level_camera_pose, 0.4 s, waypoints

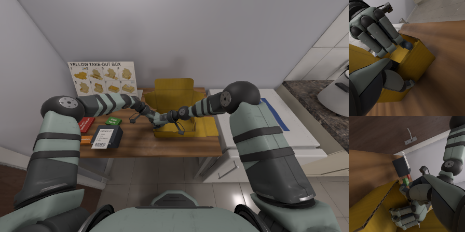R -104 556 370, -37 90 24, -93 -34 -17, 0, tips 30 53 93, 17 37 50, 5 34 54, -8 32 49. L -115 607 412, 0 100 1, -100 0 7, 6, tips 12 -31 104, 18 -50 104, 3 -49 104, -10 -51 102. Base. Head 0 52. Camera 633, 0 78 62, 100 0 0
R474639342463590524407466483000t500500500i500500500m500500500r500500500 L471652353500600501400500507006t500500500i500500500m500500500r500500500 B500500500 E500500

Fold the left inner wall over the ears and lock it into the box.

R477634342464590526407468483000t500497499i499498498 L471652353501600501400501505001t500495498i500502500m500502500r500501499 E500499
